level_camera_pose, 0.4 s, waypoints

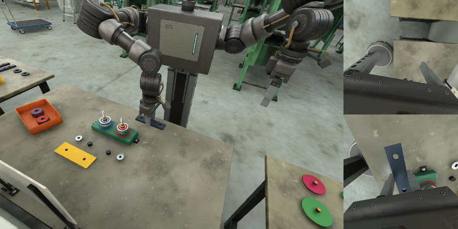R -48 533 563, 0 100 0, -39 0 -92, 34. L 349 275 459, 0 100 0, -54 0 -84, 110. Base. Camera 612, 6 65 76, 100 -10 0
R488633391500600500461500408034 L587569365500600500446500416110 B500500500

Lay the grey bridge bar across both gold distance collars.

R453617388500600500461500408000
